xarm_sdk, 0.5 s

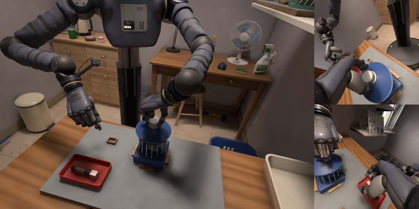R 522 -203 209, 10 37 -92, 99 0 10, 17, tips 15 24 124, 15 70 125, 7 43 74, -10 41 66, -22 39 59. L 550 -13 207, 0 0 -100, 71 71 0, 30, tips 15 -22 124, 24 -67 125, 6 -66 125, -10 -43 56, -22 -42 51. Base. Camera 1008 -162 614, -78 27 -57, 29 96 6
right.set_servo_cartesian([522.0, -203.3, 208.5, 173.6, -21.8, 92.6])
right.set_gripper_position(152)
right.move_thumb(15.3, 24.2, 124.0)
right.move_index(15.2, 69.6, 125.1)
right.move_middle(6.6, 43.2, 73.6)
right.move_ring(-10.2, 40.6, 66.0)
right.move_little(-21.5, 38.6, 59.3)
left.set_servo_cartesian([549.7, -12.7, 206.6, 179.9, 0.0, 134.9])
left.set_gripper_position(265)
left.move_thumb(14.6, -21.5, 124.1)
left.move_index(23.6, -67.0, 125.5)
left.move_middle(6.1, -66.0, 124.9)
left.move_ring(-10.1, -42.6, 56.1)
left.move_little(-21.8, -41.6, 51.3)
base.move(0.0, 0.0, 0.0)

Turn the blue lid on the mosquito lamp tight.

right.set_servo_cartesian([521.3, -203.0, 208.9, 173.5, -21.8, 92.6])
right.set_gripper_position(148)
right.move_thumb(15.3, 24.3, 124.0)
right.move_index(14.9, 69.3, 124.8)
right.move_middle(6.6, 43.3, 73.6)
right.move_ring(-10.3, 40.4, 65.8)
right.move_little(-20.7, 38.8, 58.9)
left.set_servo_cartesian([550.1, -12.4, 205.7, 179.8, 0.2, 153.4])
left.set_gripper_position(371)
left.move_thumb(15.0, -14.4, 124.3)
left.move_index(23.7, -75.2, 125.6)
left.move_middle(6.0, -74.4, 125.2)
left.move_ring(-10.6, -42.2, 56.5)
left.move_little(-21.6, -41.1, 52.3)
base.move(0.2, 0.0, 0.0)
